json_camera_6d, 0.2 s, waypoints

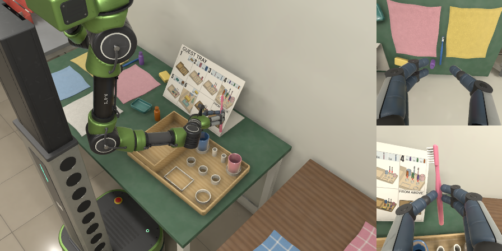R 136 -51 1562, 77 -31 56, 64 35 -69, 6, tips 0 -12 145, 12 11 146, -12 11 146. L -381 -530 1936, 0 69 72, -66 -54 52, 40, tips 0 29 146, 12 -28 146, -12 -28 146. Base. Camera 1312, 0 -69 -72
{"right": {"position": [0.136, -0.051, 1.562], "rotation": [-0.019, -0.886, -0.463, 0.640, 0.346, -0.687], "gripper": 0.006, "thumb": [0.000, -0.012, 0.145], "index": [0.012, 0.011, 0.146], "middle": [-0.012, 0.011, 0.146]}, "left": {"position": [-0.381, -0.530, 1.936], "rotation": [-0.750, 0.476, -0.459, -0.662, -0.540, 0.521], "gripper": 0.040, "thumb": [0.000, 0.029, 0.146], "index": [0.012, -0.028, 0.146], "middle": [-0.012, -0.028, 0.146]}, "base": [0.000, 0.000, 0.000]}

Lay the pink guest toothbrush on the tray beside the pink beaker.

{"right": {"position": [0.150, -0.020, 1.546], "rotation": [-0.001, -0.820, -0.573, 0.534, 0.484, -0.694], "gripper": 0.000, "thumb": [0.000, -0.003, 0.141], "index": [0.012, 0.005, 0.143], "middle": [-0.012, 0.004, 0.143]}, "left": {"position": [-0.381, -0.530, 1.936], "rotation": [-0.750, 0.477, -0.458, -0.662, -0.539, 0.521], "gripper": 0.040, "thumb": [0.000, 0.029, 0.146], "index": [0.012, -0.027, 0.146], "middle": [-0.012, -0.027, 0.146]}, "base": [0.000, 0.000, 0.000]}
